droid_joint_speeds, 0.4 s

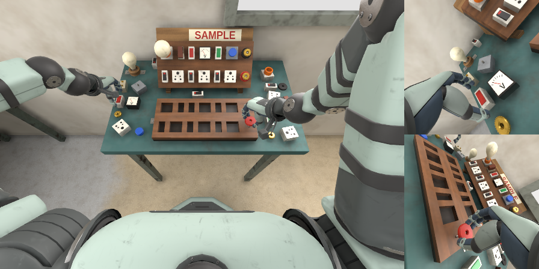R joints 145 -10 -18 135 -40 19 -37, 427 -162 71, 1 0 -100, 86 50 1, 29, tips 13 15 104, 20 56 105, 5 57 105, -9 35 48. L joints 121 59 46 104 42 14 -49, 544 325 49, 0 0 -100, -100 -1 0, 60, tips 13 -3 105, 20 -75 105, 5 -76 105, -9 -34 56. Torso joints 659. Base. Head 0 63. Camera 118 1 571, 45 0 -89, 0 -100 0

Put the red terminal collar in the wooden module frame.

[0.00, 0.01, -0.01, 0.03, -0.01, 0.04, -0.04, 0.83, 0.000, 0.000, 0.000, 0.000, 0.000, 0.000, 0.000, 0.000, 0.000, 0.000, 0.002, -0.003, 0.00, 0.00, 0.00, 0.00, 0.00, 0.00, 0.00, 0.26, 0.000, 0.000, 0.000, 0.000, 0.000, 0.000, 0.000, 0.000, 0.000, 0.000, 0.000, 0.000, 0.000, 0.000, 0.000, 0.000, 0.00, 0.00]
